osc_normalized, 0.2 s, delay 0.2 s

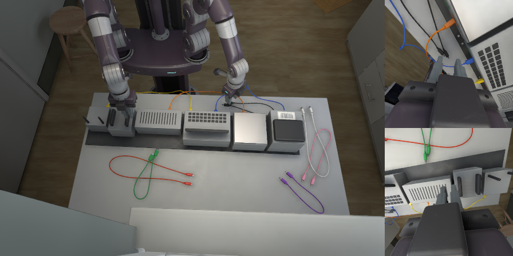R 444 -72 196, 17 1 -99, 1 -100 -1, 12. L 302 357 106, 0 0 -100, 72 -69 0, 30. Base. Camera 918 227 1139, -41 -4 -91, -4 100 -2

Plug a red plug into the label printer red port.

[0.229, -0.150, -0.044, -0.002, -0.012, 0.001, 0.74, -0.031, -0.068, 0.013, -0.001, 0.000, 0.231, 0.35, 0.000, 0.000, 0.000]
